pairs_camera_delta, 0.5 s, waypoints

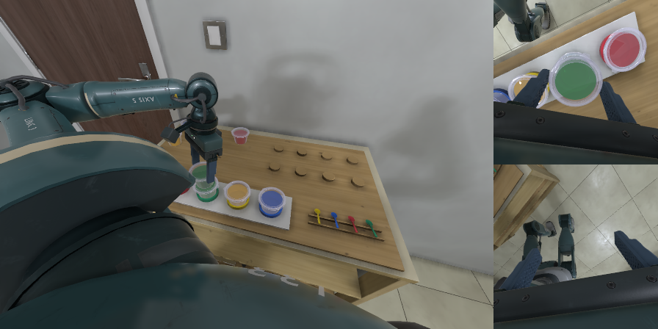R 366 158 21, 0 73 68, 71 48 -52, 110. L -122 13 486, -15 79 59, -61 -54 58, 76. Base. Head 45 43. Camera 467, 0 -73 -68

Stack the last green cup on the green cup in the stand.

R: position x=+0 y=+0 z=+0 | L: position x=+0 y=+5 z=+3 grip=+15 | base forward=+0 left=+0 turn_left=+0.0
